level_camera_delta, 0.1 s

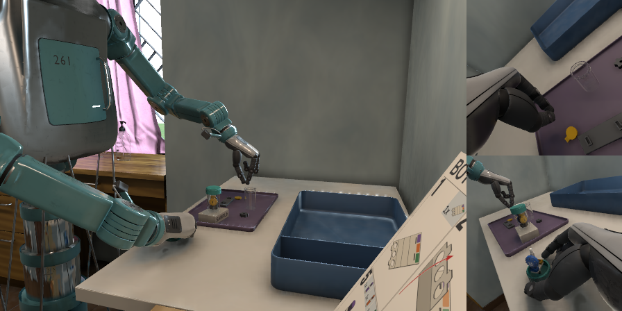R -135 312 778, -23 56 79, 96 -3 30, 32, tips 15 14 124, 15 79 125, 6 44 74. L 39 259 1073, 0 100 0, -98 0 21, 0, tips 14 -41 123, 18 -52 126, 6 -44 68. Base. Camera 326, 0 17 99, 100 0 0

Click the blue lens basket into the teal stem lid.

R501502500500485501501t500500500i500500500m500500499 L500500500500500500501t500498499i500503499m500500500
